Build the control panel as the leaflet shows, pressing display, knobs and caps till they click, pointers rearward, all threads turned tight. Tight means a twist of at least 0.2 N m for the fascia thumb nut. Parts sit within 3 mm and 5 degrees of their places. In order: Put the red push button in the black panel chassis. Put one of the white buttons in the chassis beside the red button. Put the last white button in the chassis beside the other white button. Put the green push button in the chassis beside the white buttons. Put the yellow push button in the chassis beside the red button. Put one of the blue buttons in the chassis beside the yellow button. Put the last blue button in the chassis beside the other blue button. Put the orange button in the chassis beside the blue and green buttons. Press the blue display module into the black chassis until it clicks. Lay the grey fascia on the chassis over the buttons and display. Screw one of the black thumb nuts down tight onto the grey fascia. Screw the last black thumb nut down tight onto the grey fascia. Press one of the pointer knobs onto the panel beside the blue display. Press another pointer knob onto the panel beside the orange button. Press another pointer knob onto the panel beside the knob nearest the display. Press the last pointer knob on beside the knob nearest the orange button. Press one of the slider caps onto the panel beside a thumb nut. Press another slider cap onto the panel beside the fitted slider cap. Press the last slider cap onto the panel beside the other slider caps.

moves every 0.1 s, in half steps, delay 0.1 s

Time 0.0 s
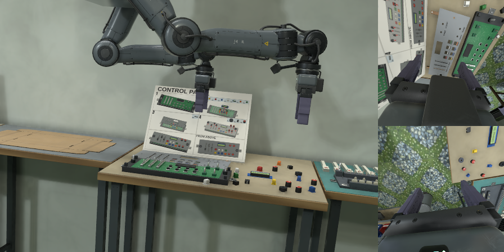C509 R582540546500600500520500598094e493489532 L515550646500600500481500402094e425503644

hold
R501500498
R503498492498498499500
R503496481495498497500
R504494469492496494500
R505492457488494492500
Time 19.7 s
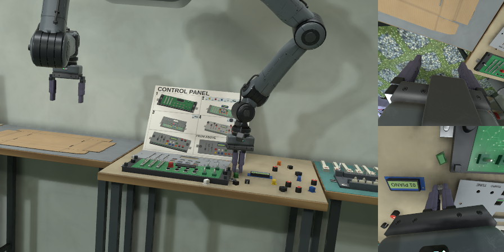C509 R551600621500600500400500497011e592473591 L391550634500600500600500493094e404503545

R497470501500498500500
R488456497500490500500
R471450490500480500500
R446454480500462500500
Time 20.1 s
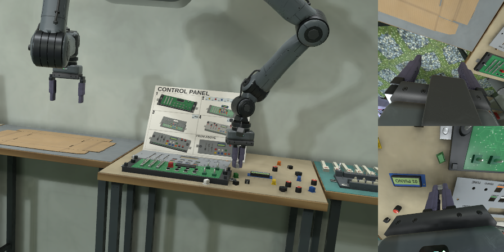C509 R550594621500600500400500494011e594470590 L391550634500600500600500493094e404503545

R427462472500446500500e495502518
R415472469500438500500
R410480466498434499500
R406488464498432499500
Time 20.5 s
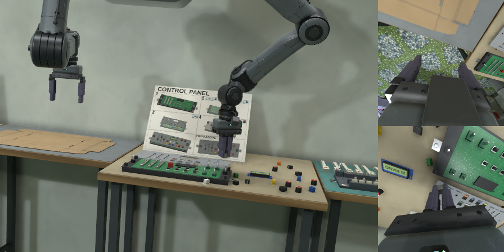C509 R535585615500600501410500457011e594470593 L391550634500600500600500493094e404504545

R407496466500432500500
R410502466500434500500e449540540
R411506464499436502500
R421512471499442502500
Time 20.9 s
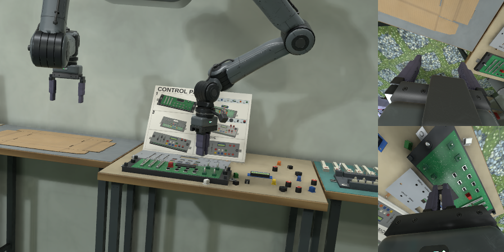C509 R514584607500600500443500418011e584479600 L391550634500600500600500493094e404503545

R435516475500452500500
R455520481500468500500
R473524489500482500500
R489514495500490500500
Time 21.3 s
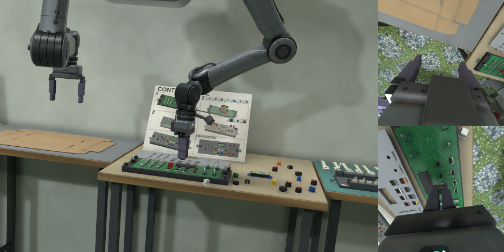C509 R500587602500600500477500403011e572486606 L391550634500600500600500493094e404503545

hold
R500500500
hold
hold
R500504500
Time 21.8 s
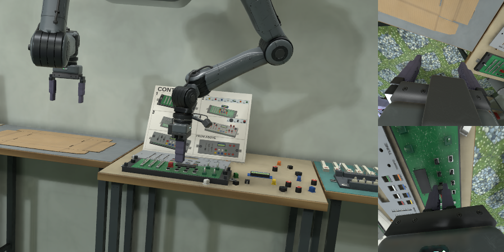C509 R498589601500600500481500402011e570488606 L391550634500600500600500493094e404503545

R502510501
R500518500
R500522500
R500518500
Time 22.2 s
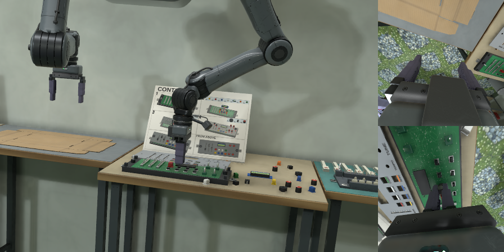C509 R498591601500600500481500402011e570488606 L391550634500600500600500493094e404503545

R500512500
R500506500
hold
hold
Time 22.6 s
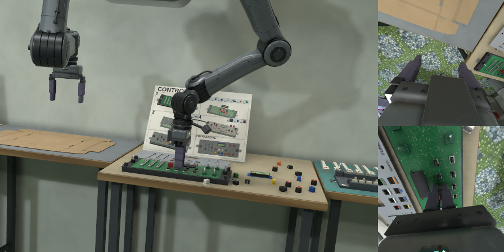C509 R498594601500600500481500402011e569489606 L391550634500600500600500493094e404503545

R500502500500500500510
R500502500500500500509
hold
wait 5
R502482501e506494506
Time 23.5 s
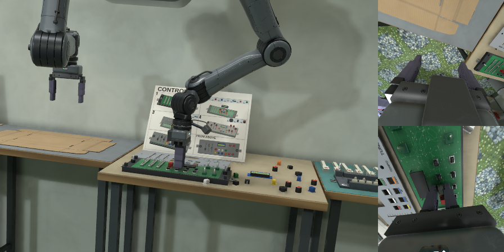C509 R498594601500600500481500402020e569489606 L391550634500600500600500493094e404503545

R503466499500504500512e512490503
R510464492500520500500e521492487
R516472480500538500500
R526480469500556500500
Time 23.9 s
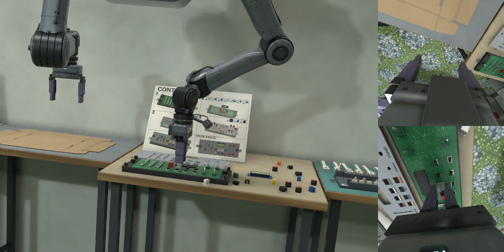C509 R499589600500600500474500403020e572487606 L391550634500600500600500493094e404503545

R531486465500570500500
R536494461500576500500
R537498460500580500500e539482446
R537502460500580500500e535478449
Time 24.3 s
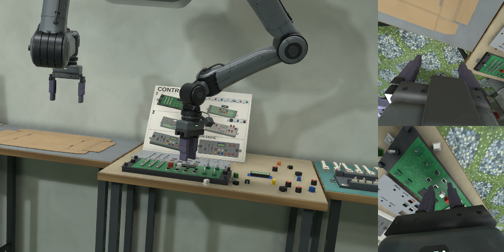C509 R506585593500600500431500428032e581485593 L391550634500600500600500493094e404503545

R536504461500580500500e533478447
R537508460500580500500e529480450
R536514461500578500500e525482452
R531520465500568500500e515486460
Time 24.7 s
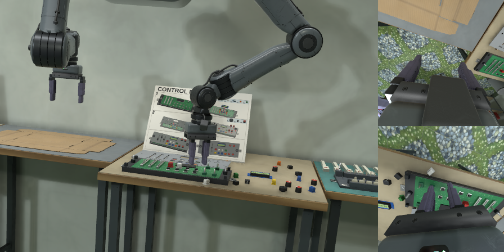C509 R514586584500600500402500483032e588481582 L391550634500600500600500493094e404503545

R526524472500558500500e508492470
R518526481502540501500
R511526488502522501500
R504518493500510500500
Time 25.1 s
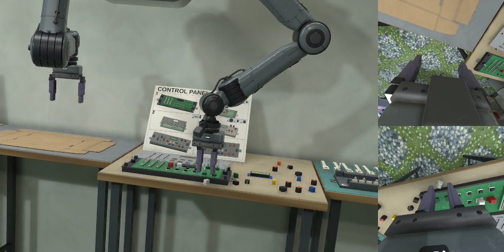C509 R520592578500600500404500527032e590479575 L391550634500600500600500493094e404503545

hold
hold
hold
R500514500500502500500
